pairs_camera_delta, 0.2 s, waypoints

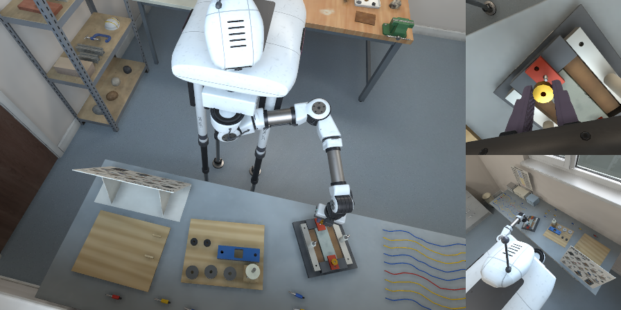R 387 285 1209, -3 48 88, 94 32 -15, 24. Base. Camera 1284, 3 -49 -87

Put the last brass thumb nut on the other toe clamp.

position x=+1 y=+4 z=+8 rotation rx=+0.0 ry=+0.1 rz=-0.2 grip=-24 | base forward=+0 left=+0 turn_left=+0.0
